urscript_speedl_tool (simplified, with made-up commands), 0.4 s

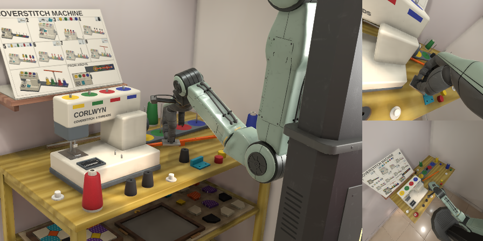R -6 489 1321, -1 100 9, -19 -8 98, 7, tips 20 44 148, 31 70 150, 7 70 149, -14 51 67. Base. Camera 615, 2 31 95, 100 -6 0

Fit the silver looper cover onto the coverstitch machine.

speedl(in_tool([0.185, -0.136, -0.029, -0.02, 0.05, -0.45]), a=5)
rq_move(255)
set_thumb([0.000, 0.000, 0.000])
set_index([0.000, 0.000, 0.000])
set_middle([0.000, 0.000, 0.000])
set_ring([0.000, 0.000, 0.000])
set_base([0.000, 0.000, 0.000])
